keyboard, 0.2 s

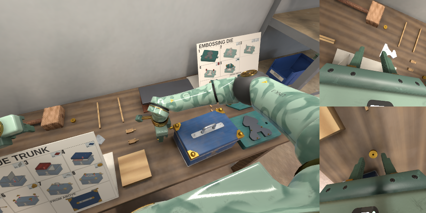R 0 638 337, 0 100 0, -19 0 98, 45. L -446 430 236, -21 87 44, 90 0 44, 44. Base. Camera 1502, 0 78 62, 100 0 0

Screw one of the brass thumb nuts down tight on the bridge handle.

R> a1 f17 w1 q2
